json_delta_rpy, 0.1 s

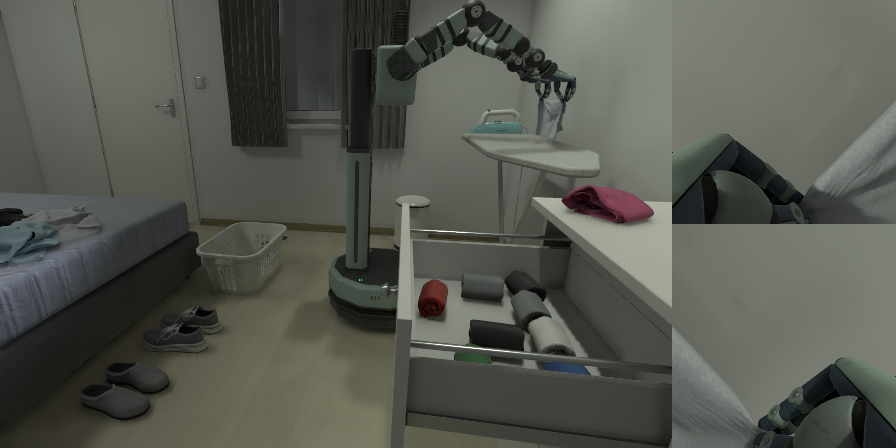R 705 -130 1063, 26 0 -97, 97 -2 26, 0, tips 13 27 104, 18 38 104, 4 38 105, -10 38 102. L 706 118 1068, 26 -1 -97, -97 1 -26, 0, tips 10 -31 105, 14 -42 105, 3 -41 105, -11 -38 102. Base. Camera 87 -1791 1066, -16 93 -32, 99 17 0

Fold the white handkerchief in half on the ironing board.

{}
